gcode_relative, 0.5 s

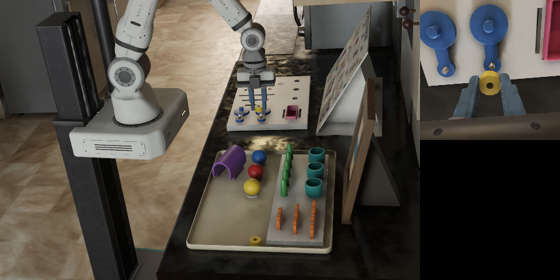R 446 51 77, 0 -1 -100, 99 10 0, 24. Base. Camera 871 -1665 939, -29 83 -48, 96 27 -11

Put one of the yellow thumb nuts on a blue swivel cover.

G91 G1 X0.8 Y4.7 Z-9.9 A0.0 B0.0 C0.0 S1.2
